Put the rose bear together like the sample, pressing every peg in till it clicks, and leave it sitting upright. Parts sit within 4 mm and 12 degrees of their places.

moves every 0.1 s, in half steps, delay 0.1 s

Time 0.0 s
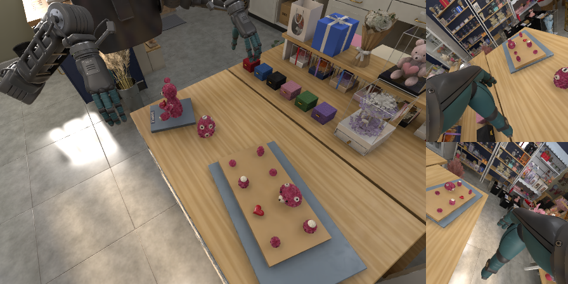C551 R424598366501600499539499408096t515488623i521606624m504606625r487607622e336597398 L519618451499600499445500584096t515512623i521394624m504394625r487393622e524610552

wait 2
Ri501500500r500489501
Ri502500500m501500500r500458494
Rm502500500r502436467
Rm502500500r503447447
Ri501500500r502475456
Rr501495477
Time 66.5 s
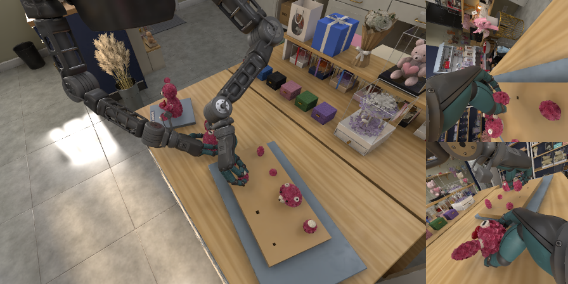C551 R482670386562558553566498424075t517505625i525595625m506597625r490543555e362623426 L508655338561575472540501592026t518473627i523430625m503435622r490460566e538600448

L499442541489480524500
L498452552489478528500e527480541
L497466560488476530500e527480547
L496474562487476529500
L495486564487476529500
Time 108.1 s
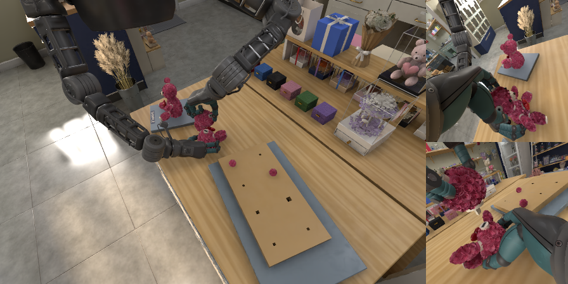C551 R478670387537558572589500454075t518501624i525589626m506592625r490543555e370616414 L479637388499600499591500458063t515491625i524413625m506413625r490457556e550584449

L497512503500508500500
hold
hold
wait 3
L500498500
hold
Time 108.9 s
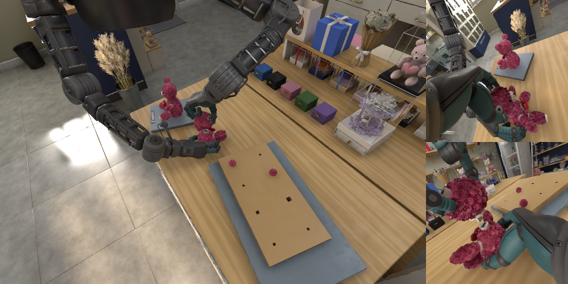C551 R478670387537558572589500454075t518501624i525589626m506592625r490543555e370616414 L478639389499600499588500453063t515491625i524413625m506413625r490457556e549586447

hold
hold
L502502501497498501500
L504504500497494501500
L504508500497494501500
L500512500
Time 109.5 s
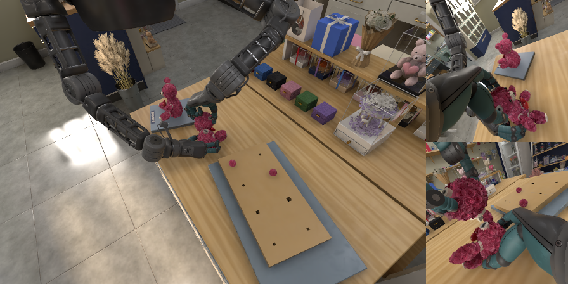C551 R478670387538558572589500454075t518501624i525589626m506592625r490543555e370616414 L479640388499600498590500456063t515491625i524413625m506413625r490457556e550586449

L499514502
L499514502
L500514500
L500514500
hold
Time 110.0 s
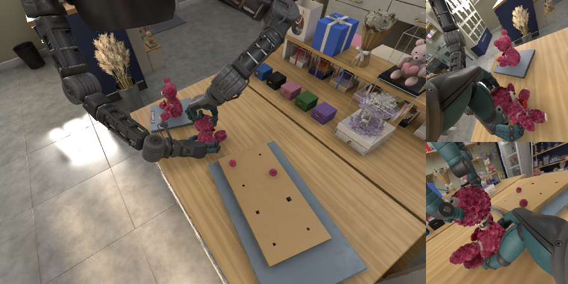C551 R478670387538558572589500454075t518501624i525589626m506592625r490543555e370616414 L479643389499600498590500456063t515491625i524413625m506413625r490457556e549587449

hold
hold
L500508500
L500514500
L502518501
L502518501
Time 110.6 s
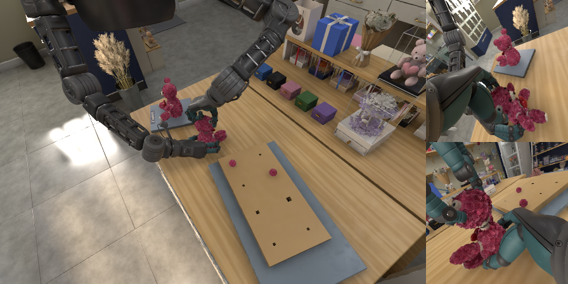C551 R478670387537558572589500454075t517501624i525589626m506592625r490543555e370616414 L479645389498600498590500456063t515491625i524413625m506413625r490457556e549587449

L502518501
L501520503
L501520503
hold
hold
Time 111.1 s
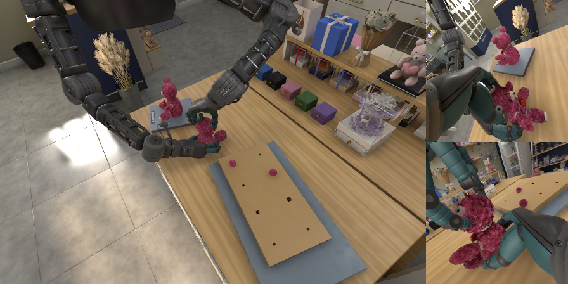C551 R478670387538558572589500454075t517501624i525589626m506592625r490543555e370616414 L479647389498600498590501456063t515491625i524413625m506413625r490457556e548588449

hold
L502508501t501471495i498516499m501514498
L502506501t500499500i500500501m500501500
Lt500502500i500498500m500498500
L500504500t500504500i500496500m500496500
L500504500t501513499i500490500m500490500r500501502
L500500500t501515498i500486499m500485499r500502506
L500488500t501508500i500492500m500492500r500503507
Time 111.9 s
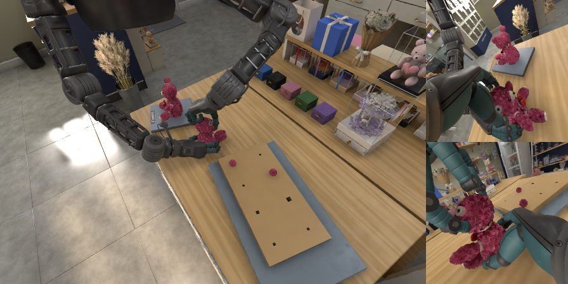C551 R478670387538558572589500454075t517501624i525589626m506592625r490543555e370616414 L479647389499600498590500456075t514497624i524407626m506408625r490457556e548588449

L500476500t500500501i500501500m500501500r500502506
L502464501t500495501i499507500m500506500r500500505
L502456501
L500452500i500503500r500500502
L502452496r500500501
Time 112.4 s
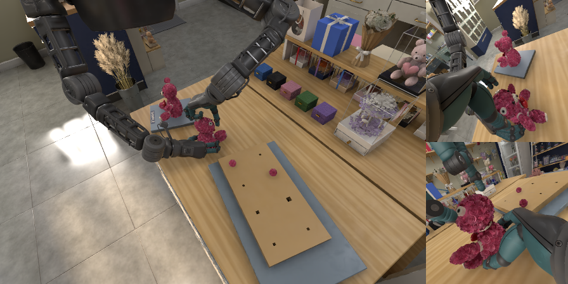C551 R478670387538558572589500454075t517501624i525589626m506592625r490543555e370616414 L479640388499600497590500456084t515503624i523404625m506404625r490460565e550586449

L514450484495494502500
L528454469488488503500
L544480448482484505500
L552514434481482507500
L557542429481482507500
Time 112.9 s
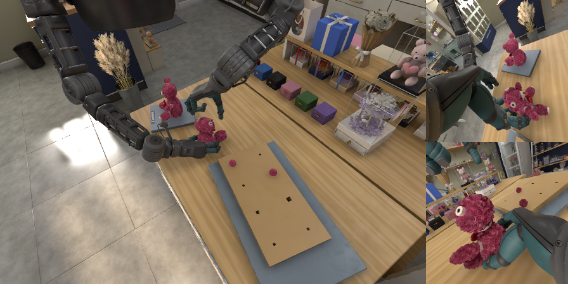C551 R478670387537558572589500454075t517501624i525589626m506592625r490543555e370616414 L485630380497599488593499464083t515502624i524405626m506404625r490460566e553581451

L556556431480482506500
L551568437482484505500
L546574444483484503500
L538580451485486504500e486524498
L529580461486488502500
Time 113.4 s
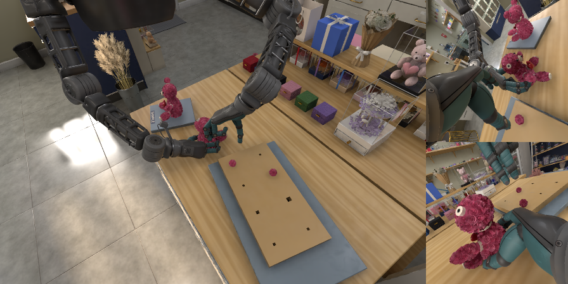C551 R478670387537558572589500454075t517501624i525589626m506592625r490543555e370616414 L497644365495597474597499477083t515502624i524405626m506404625r490460566e551585451

L520566476490492502500
L507546490
L503524499497498501500
hold
hold
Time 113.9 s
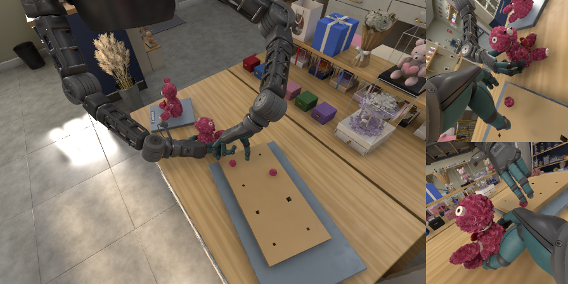C551 R478670387537558572589500454075t517501624i525589626m506592625r490543555e370616414 L502659359494594467599500483082t515502624i524405626m506404625r490460566e547590451

hold
L497518501t500494500i500505500m500507500
L497534501t500488500i500511500m500513500
L497542501t500488500
L500536500t500488500i500510500m501512501
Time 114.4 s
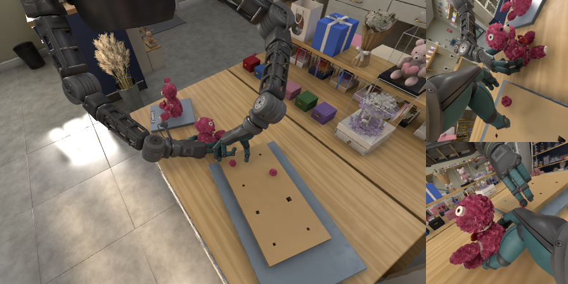C551 R478670387537558572589500454075t517501624i525589626m506592625r490543555e370616414 L501662359494594467599500483072t515497624i524410626m506410625r490460566e546592451

L500522500t500489500i500511500m501512500
Lt500490500i500511500m500510500
Lt500495499i500503499m500503499
L500500500t501478495i499510498m499510497r500500498
Lt500499500i500502500m500501500r500500501
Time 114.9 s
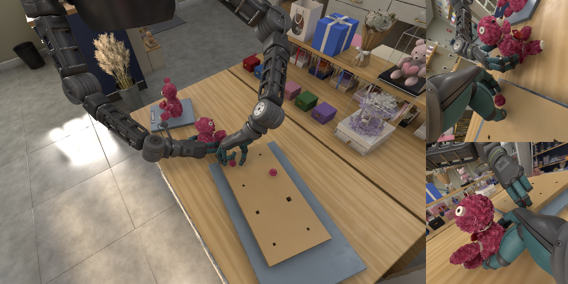C551 R478670387537558572589500454075t517501624i525589626m506592625r490543555e370616414 L501667359494594467599500483040t515480624i524425625m506426625r490460566e545594450

Lt501485497i499511498m500509498r500500499
Lt499509503i500498501m500497502r500500501
Lt500506501
Lt499509502
Lt500497500i500503500m500503500
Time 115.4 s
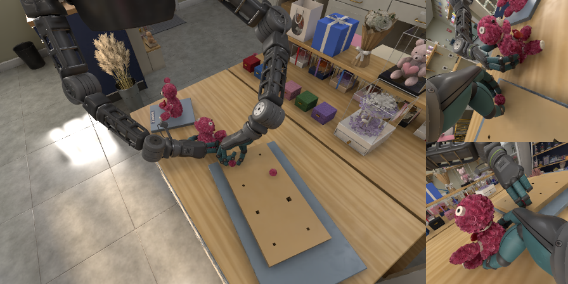C551 R478670387537558572589500454075t517501624i525589626m506592625r490543555e370616414 L501667359495594467599500483031t515475624i523429625m506430625r490460566e545594450

Li500505500m500505500
Lt500494500i500505500m500505500
Lt500495500i500505500m500505500
Lt500496500i500505500m500505500
Lt500498500i500503500m500505500
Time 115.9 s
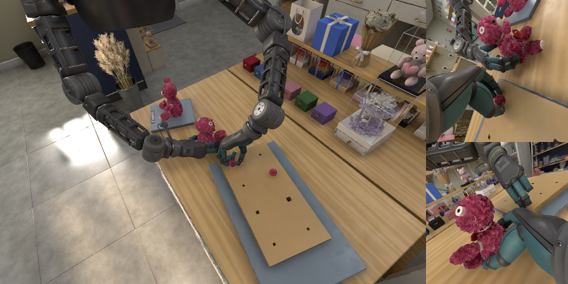C551 R478670387537558572589500454075t517501624i525589626m506592625r490543555e370616414 L501667359495594467599500483024t515472624i523433626m506434625r490460566e545594450

Lt500501500i500500499m500505500
Lt500496499i500503499m500501499
Lt501491498i500505499m500502499r500500499
Lt501489497r500500497
Lm500503499
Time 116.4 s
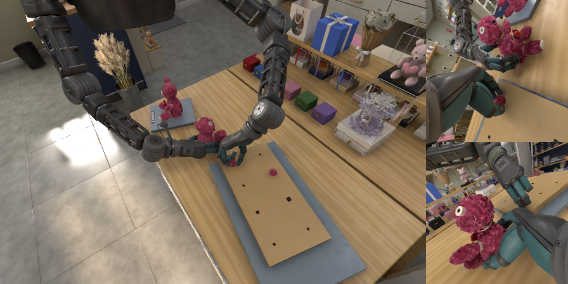C551 R478670387537558572589500454075t517501624i525589626m506592625r490543555e370616414 L501667359495594467599500483021t515472625i524435625m506437625r490460566e545594450

Lt501491498i499505499r500500497
Lt501492498m500504498r500500497
hold
Lr500500497
hold
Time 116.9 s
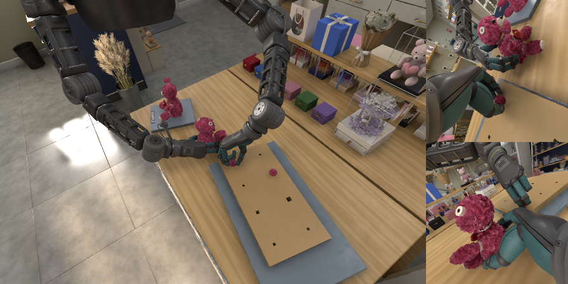C551 R478670387537558572589500454075t517501624i525589626m506592625r490543555e370616414 L501667359494594467599500483020t515471624i524435626m506437625r490460560e545594450

Lm500503499r500499497
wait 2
L499492502i499506498r500499499
L499480502
L500464500
L499452502502502505500
